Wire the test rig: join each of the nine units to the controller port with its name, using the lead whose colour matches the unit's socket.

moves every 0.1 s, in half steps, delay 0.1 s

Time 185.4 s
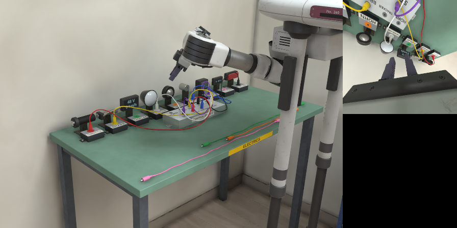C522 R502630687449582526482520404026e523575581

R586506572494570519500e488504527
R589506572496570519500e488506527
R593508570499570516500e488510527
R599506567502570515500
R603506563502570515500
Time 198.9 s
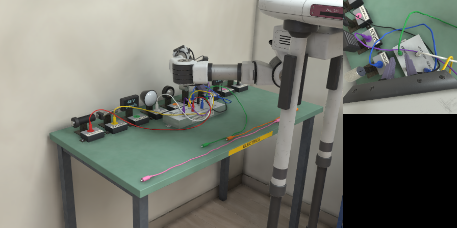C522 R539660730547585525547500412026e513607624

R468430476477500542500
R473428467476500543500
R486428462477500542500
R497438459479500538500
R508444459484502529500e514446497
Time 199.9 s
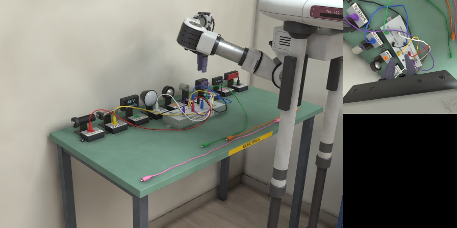C522 R536630713500600500547500412026e518573624

hold
hold
hold
B495500500
B483500500
B468500500
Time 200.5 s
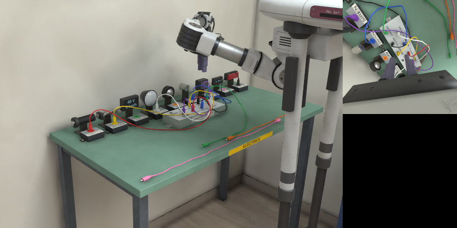C522 R536630712500600500547500412026e518574623

B457500500
B457500500
B467500500
hold
hold
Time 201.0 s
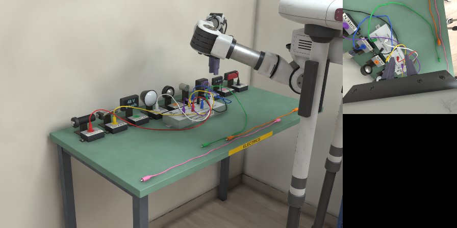C522 R549629699500600500547500412026e530574610

R497504503
hold
hold
hold
hold
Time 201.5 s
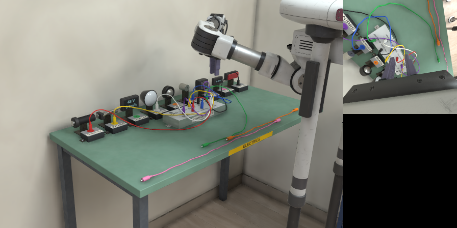C522 R549629699500600500547500412026e531574610

hold
hold
R499506477
R497514453499498501500
R495522427490492507500
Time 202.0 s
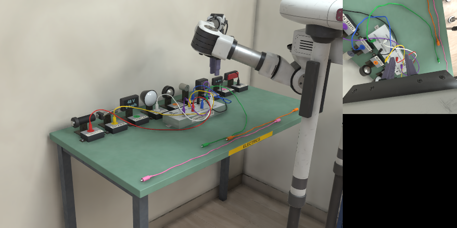C522 R549630698500600500547500412026e530574608

R494526410478482515500e500492462
R493530396464472524500e504488481
R495532388456466533500
R493536381451472541500
R491542380451482544500
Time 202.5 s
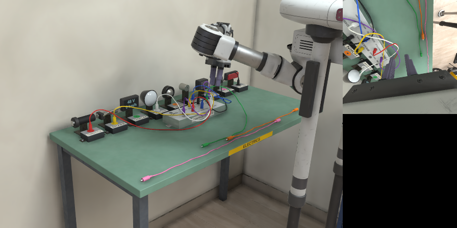C522 R547637674486597478562491422026e531571600

R485556385458496545500e511476521
R478570392466506545500e505490521
R475580403478512548500e500508530
R480584419486514544500
R489584435491506530500
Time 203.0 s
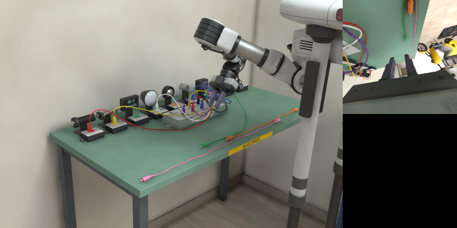C522 R543652646453572449569494428026e533567605

R495578449493498513500e488540527
R499562463e492528514
R499544477e496520510
R501526487
hold
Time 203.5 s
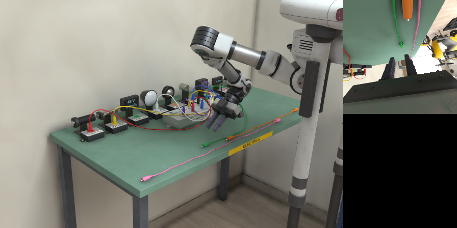C522 R541669634442562447568500427026e530576611

R500500500
hold
hold
hold
hold
R493510490500498500500
